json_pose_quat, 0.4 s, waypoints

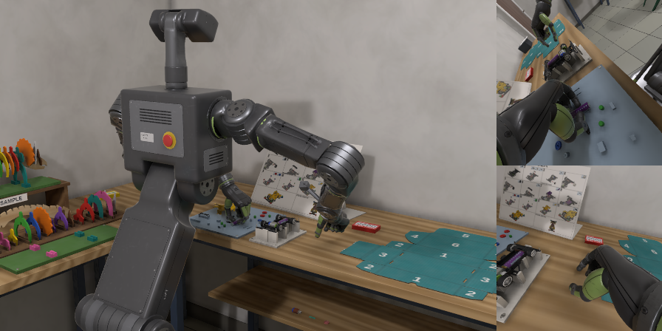R 340 -308 47, 20 48 -86, 98 -13 15, 17, tips 15 24 124, 15 70 125, 7 44 74, -10 40 66, -21 39 60. L 347 31 2, 1 0 -100, 4 100 0, 3, tips 18 -33 106, 19 -58 108, 7 -44 72, -10 -40 63, -21 -39 57. Base. Camera -1182 -1092 664, 80 56 -23, 57 -82 0
{"right": {"position": [0.340, -0.308, 0.047], "rotation": [0.114, -0.712, -0.649, -0.243], "gripper": 0.017, "thumb": [0.015, 0.024, 0.124], "index": [0.015, 0.070, 0.125], "middle": [0.007, 0.044, 0.074], "ring": [-0.010, 0.040, 0.066], "little": [-0.021, 0.039, 0.060]}, "left": {"position": [0.347, 0.031, 0.002], "rotation": [0.003, 0.021, 1.000, 0.001], "gripper": 0.003, "thumb": [0.018, -0.033, 0.106], "index": [0.019, -0.058, 0.108], "middle": [0.007, -0.044, 0.072], "ring": [-0.010, -0.040, 0.063], "little": [-0.021, -0.039, 0.057]}, "base": [0.000, 0.000, 0.000]}

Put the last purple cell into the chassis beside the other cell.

{"right": {"position": [0.341, -0.308, 0.047], "rotation": [0.114, -0.713, -0.648, -0.244], "gripper": 0.018, "middle": [0.006, 0.043, 0.073], "little": [-0.021, 0.039, 0.059]}, "left": {"position": [0.347, 0.031, 0.004], "rotation": [-0.002, 0.016, 1.000, 0.005], "gripper": 0.000, "thumb": [0.018, -0.037, 0.104], "index": [0.020, -0.052, 0.106], "middle": [0.007, -0.044, 0.068], "ring": [-0.010, -0.040, 0.059], "little": [-0.021, -0.040, 0.054]}}
